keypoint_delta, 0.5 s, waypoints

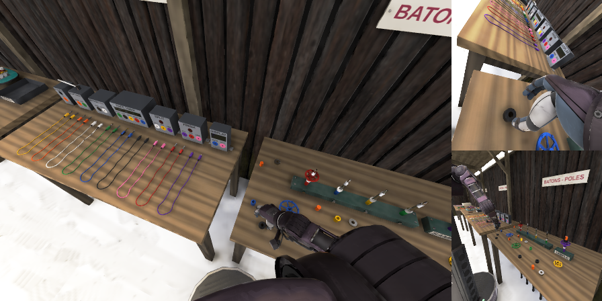R 147 734 224, 0 100 0, -56 0 83, 47, tips 13 10 104, 20 69 105, 5 69 105, -8 34 55, -18 33 50. Base. Camera 805, 0 79 62, 100 0 0

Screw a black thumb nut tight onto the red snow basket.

R500532500498501503503501496t500500500i500500500m499500500r500500500l500500499 B500500500
